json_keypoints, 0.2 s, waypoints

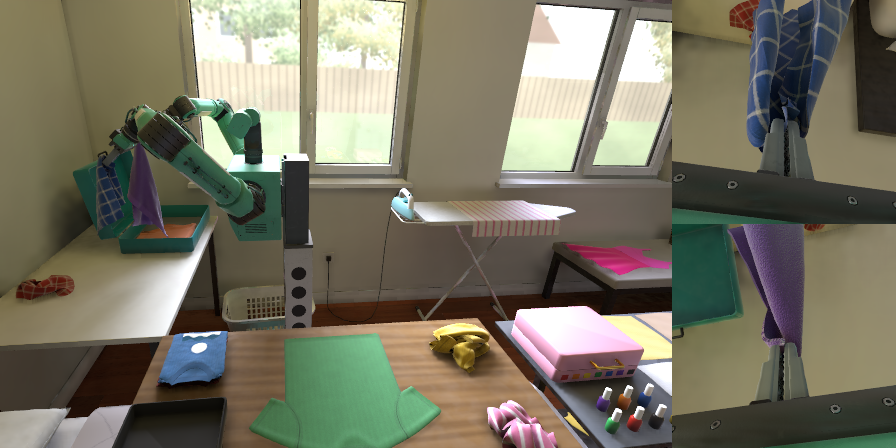R 505 -161 1389, 82 -2 -57, 2 100 0, 2. L 541 143 1345, 70 -1 -71, 2 100 0, 2. Base. Camera -38 1511 1646, -15 -92 -37, -99 15 4
{"right": {"points": [407.1, -159.2, 1457.5, 505.1, -172.5, 1388.6, 505.6, -150.0, 1388.7]}, "left": {"points": [456.4, 144.7, 1430.6, 541.1, 154.5, 1345.5, 540.6, 132.0, 1345.3]}, "base": [0.0, 0.0, 0.000]}

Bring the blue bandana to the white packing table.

{"right": {"points": [406.6, -158.4, 1458.4, 504.3, -170.3, 1389.1, 504.7, -150.1, 1389.2]}, "left": {"points": [455.5, 146.0, 1430.7, 540.4, 154.7, 1345.7, 539.9, 133.9, 1345.6]}, "base": [21.7, -2.6, 0.001]}
